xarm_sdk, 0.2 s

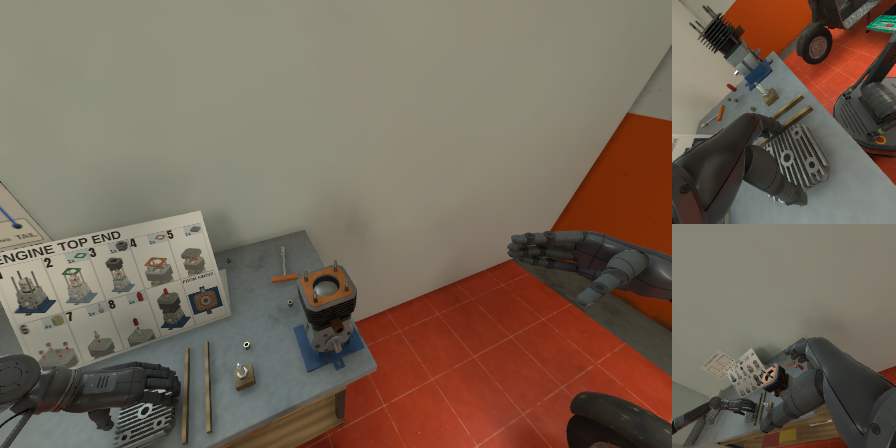R 278 -352 371, 1 98 -18, 100 -2 -6, 96, tips 15 -12 123, 21 106 124, 4 106 125, -13 107 122, -28 104 102. L 309 343 35, 0 0 -100, -24 97 0, 96, tips 15 9 124, 21 -105 124, 4 -107 125, -12 -108 121, -28 -105 101. Base. Camera 75 -13 639, 79 -12 -61, -15 -99 0
right.set_servo_cartesian([278.4, -351.7, 371.3, -160.6, -79.3, 70.0])
right.set_gripper_position(850)
right.move_thumb(15.0, -12.1, 123.1)
right.move_index(21.1, 105.7, 124.2)
right.move_middle(4.0, 106.3, 125.3)
right.move_ring(-12.5, 106.9, 121.6)
right.move_little(-28.1, 104.4, 102.2)
left.set_servo_cartesian([309.0, 343.2, 34.9, -179.9, 0.1, -166.1])
left.set_gripper_position(850)
left.move_thumb(15.3, 9.0, 123.7)
left.move_index(20.7, -104.9, 124.1)
left.move_middle(4.0, -107.0, 124.6)
left.move_ring(-12.2, -108.3, 121.2)
left.move_little(-27.6, -104.9, 101.4)
base.move(0.0, 0.0, 0.0)

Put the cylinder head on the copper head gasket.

right.set_servo_cartesian([278.5, -351.8, 371.1, -160.1, -79.3, 69.5])
right.move_thumb(14.9, -12.0, 123.1)
right.move_middle(3.9, 106.3, 125.3)
right.move_ring(-12.6, 106.7, 121.6)
left.set_servo_cartesian([308.3, 343.3, 22.5, -180.3, 0.2, -166.2])
left.move_thumb(15.2, 13.3, 122.9)
left.move_index(20.8, -106.6, 123.9)
left.move_middle(4.0, -107.6, 124.5)
left.move_ring(-12.3, -108.3, 121.3)
left.move_little(-27.6, -104.9, 102.4)
base.move(0.1, -0.1, 0.0)
